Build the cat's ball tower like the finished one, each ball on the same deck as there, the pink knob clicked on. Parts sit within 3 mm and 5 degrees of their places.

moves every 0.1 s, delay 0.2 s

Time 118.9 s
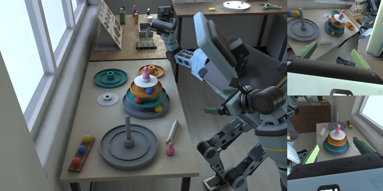C536 R517648578479538410404473511110e548701642 L562649447450551569571480567110e620685379

hold
R500498500 L500498500
R501493500e499494499 L501492500e501492501
R501485501e499487499 L502485501e503485502
R502479501e500481499 L502479501500500501500e504479503
R501476500500500500500e500477500 L500476500e503476503
R500475500e501475501 L500474500e501475503
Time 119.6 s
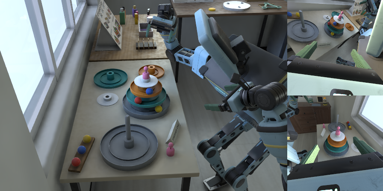C536 R517645578479538410404473511110e548698641 L563646448450551569572480567110e620682379

R500477500e501477501 L500477500e501477503
R500479500e501480500 L500479500e502479503
R500480500e502480500 L500481500e503479502
R499480500e502480501 L500480500e503479502
R499480500e501480501 L499480500e502479502
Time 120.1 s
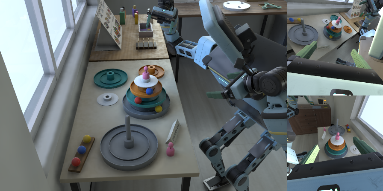C536 R517631578479538410404473511110e548685642 L563632448449551570572480567110e621670381

R500481500e501482500 L499481500e501481502
R500480500e501481500 L500480500e502480502
R500480499e501480500 L500480499e502479502
R500479499e501479501 L500480499e502479502
R499481500e501480500 L499481500e501480502
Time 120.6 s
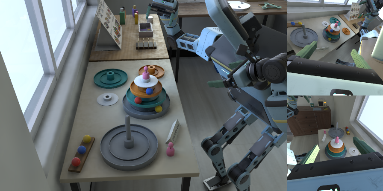C536 R517620578479538410404473511110e549674642 L563621448449551570572480567110e622659382

R499482500e500482499 L499482500e502481502
R499486500e500486498 L499486499e504484501
R499492499e499492498 L499493499500500499500e503490501
hold
hold
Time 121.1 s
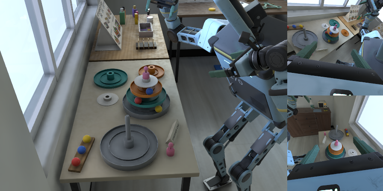C536 R517611578479538410404473511110e549664642 L562612447449551569572480567110e624648383

L500499500
hold
hold
B500501500
B502503500
R500500500 B505507500
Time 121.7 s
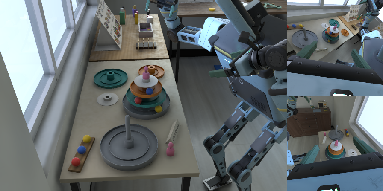C536 R517611578479538410404473511110e549663641 L562612447450552570572480567110e624648383

B507512500
B509517500
B511520500
B514523500
B516527500
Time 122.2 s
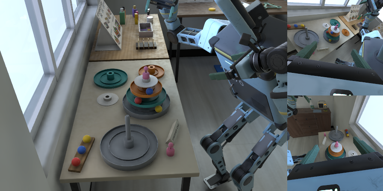C536 R516611572479538410404473511110e548663636 L562612442450552569572480567110e624648378

B517530500
B519532500
B520534500
B521536500
B522538500
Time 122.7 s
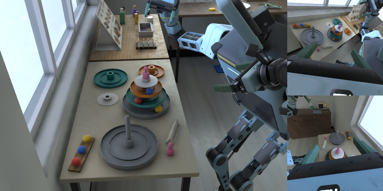C536 R515611555479538410404473511110e547663619 L561612425450552569572480567110e623648361

B522539500
B522539500
B522538500
B522537500
B521536500
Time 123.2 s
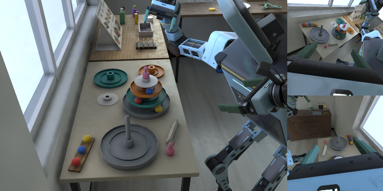C536 R514611534479538410404473511110e546663596 L560612404450552569572480567110e622647337

B520535500
B519533499
B518531499
B516528500
B514524501
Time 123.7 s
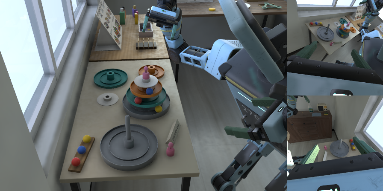C536 R513611510479538410404473511110e545663573 L559612379450551570572480567110e620647315

B512521500
B510517500
B508513500
B505509500
B503505500
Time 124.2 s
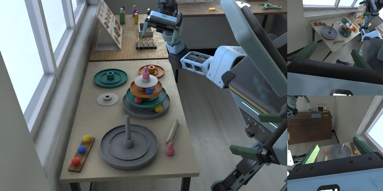C536 R512611495479538410404473511110e545663559 L558612365450551570572480567110e619647300

hold
hold
hold
hold
hold
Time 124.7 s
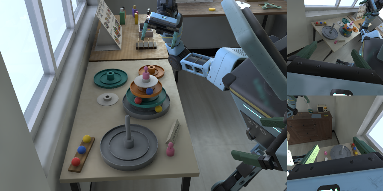C536 R512611492479538410404473511110e544663556 L558612362450551570572480567110e619648298

R492508497501502499460
R483517494502505497460
R471527489503508495460
R463533486504511494466
R458535485504513493500
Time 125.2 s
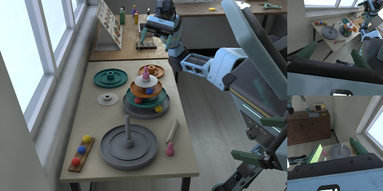C536 R507616490476540412404475515083e544665556 L558612362450552570572480567110e619648298

R456534484505515492500
R454532484505516492500
R454530484505516491500
R455531485505516491500
R457533486506517491500
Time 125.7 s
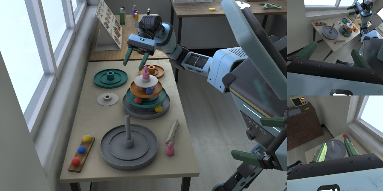C536 R484634482462552424408487537056e545663557 L558612362450552569572480567110e619647298

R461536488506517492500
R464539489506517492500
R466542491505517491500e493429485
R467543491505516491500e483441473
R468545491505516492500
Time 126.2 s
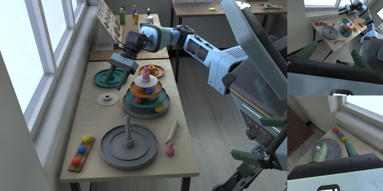C536 R463653475451566443422496562056e545635559 L558612362450552569572480567110e619647298

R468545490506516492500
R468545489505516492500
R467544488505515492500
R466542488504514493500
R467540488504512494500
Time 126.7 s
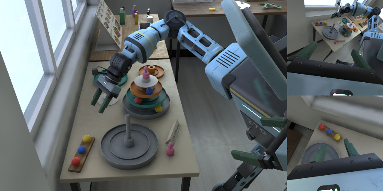C536 R446677470450579464442500582056e532611539 L558612362450552569572480567110e619647298

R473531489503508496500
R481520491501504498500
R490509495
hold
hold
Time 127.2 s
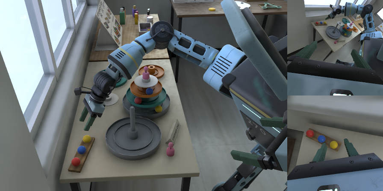C536 R433693465453585476455500589056e517615517 L558612362450552569572480567110e619647298

hold
R500509496
R501519492
R502531491
R502535492
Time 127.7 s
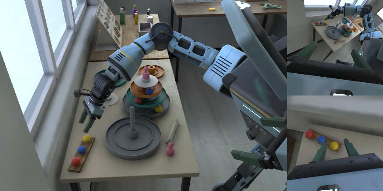C536 R432696463452585476455500589056e516616515 L558612362450551570572480567110e619648298

R502532496
R501523499
R500512500
R500504500
hold
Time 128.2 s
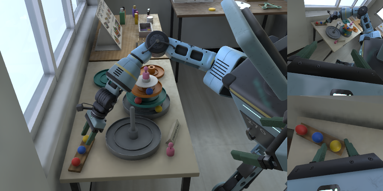C536 R433711461452585476455500589056e512621509 L558612362450552569572480567110e619648298

R500499500500501500494
R500499500
hold
R500500500500499500494
R500500500
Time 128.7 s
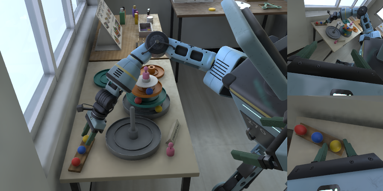C536 R432711460452584476456500590050e512621508 L558612362450551570572480567110e619648298

R500501501500500500494
hold
R500500500500500500494
hold
R500500500500500500494
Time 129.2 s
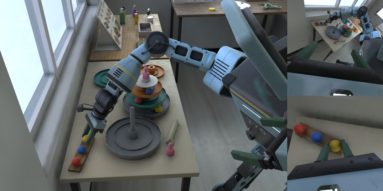C536 R432711461452584476455500589035e512621509 L558612362450551570572480567110e619648298

hold
R500500500500500500494
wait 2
R501490500
R503479502
R510469506501499499500
R518464512501499498500e516479525
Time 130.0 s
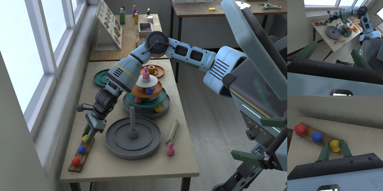C536 R433711461452585476455500589034e512621509 L558612362450551570572480567110e619648298

R529469519501498498500e521479533
R538480524502497497500e525482537
R543491526502497496500
R545498525502497496500
R548501520502496496500
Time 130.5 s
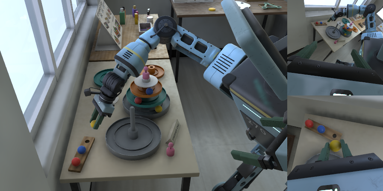C536 R442696467454586476453500588034e522610523 L558612362450551570572480567110e619648298

R551502513502496496500
R552502504502497497500
R552501497503497497500
R552502489503496496500
R552504484504496498500
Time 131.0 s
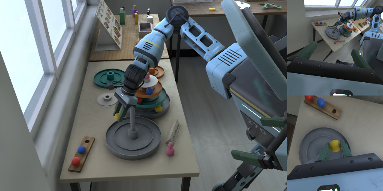C536 R470694477461589476447500585034e536605538 L558612362450551570572480567110e619648298

R551508482504496499500
R547509479501496497500
R535515485
R517516493
R507511498
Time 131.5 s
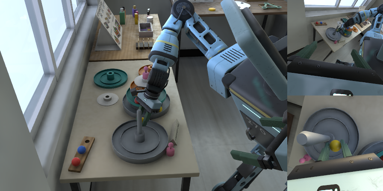C536 R496697470467592478443499582034e539599537 L558612362450552570572480567110e619648298

hold
hold
hold
R499491500e506490498
R500481502500499500500e514483499
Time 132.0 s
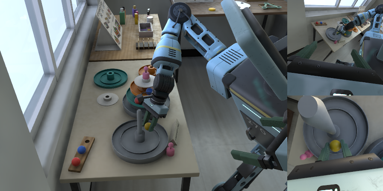C536 R501701468468592478442500582034e537602537 L558612362450551570572480567110e619648298

R503469507500495499500e527478507
R506464513500491499500e536484517
R509476522501488499500
R513497528501485499500
R512520525500485499500
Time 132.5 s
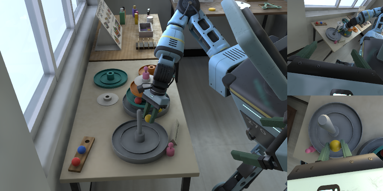C536 R502689471470592476437500577034e547594540 L558612362450551570572480567110e619647298

R509534518500487499500
R505533510501491499500
R502523504501496500500
R501512501
R500504500
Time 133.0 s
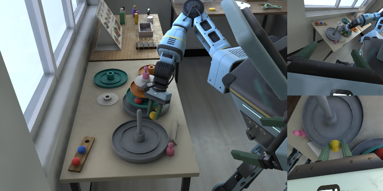C536 R507697481478593470421501562034e553603551 L558612362450551570572480567110e619648298

hold
hold
R500508501
R501517501
R500520501
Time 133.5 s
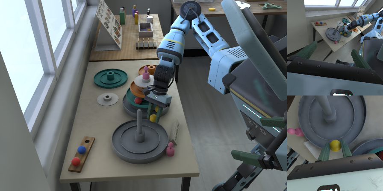C536 R507701482478593471420500560034e551605551 L558612362450551570572480567110e619648298

R500517500
R500510500
R500503500500500500516
hold
hold
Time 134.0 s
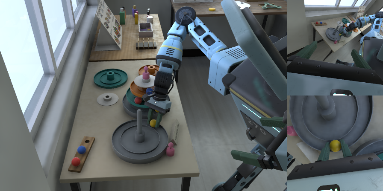C536 R507709482478593471420501560034e548612553 L558612362450552570572480567110e619648298

hold
hold
hold
R501489500e505484496
R501475502500500500514
R501460503500503501500
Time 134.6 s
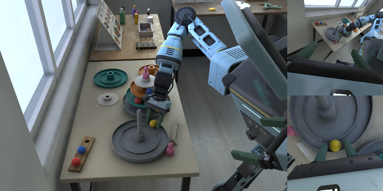C536 R507709482478593470420501560050e548612553 L558612362450552570572480567110e619648298

R501450504500506502500
R500445506500508502500
R499444507499509501500
R499444508499510501500
R498445510499510502500
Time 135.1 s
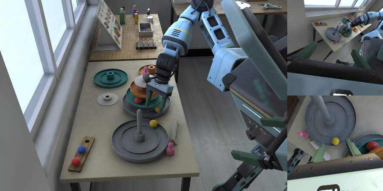C536 R507685485473592473426498567064e562595550 L558612362450551570572480567110e619648298

R496445512500510502500e531503510
R495446515500511502500e522513514
R492449521499512502500e517513512
R488454527499512502500
R482468535500512502500
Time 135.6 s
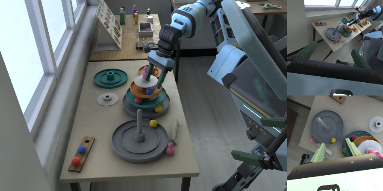C536 R506655491465591478441497581064e581594555 L558612362450551570572480567110e619648298

R476485542500512502500e503513509
R473506546499512502500e497520513
R472522545499512502500
R473528544500513503500
R474529543500513503500
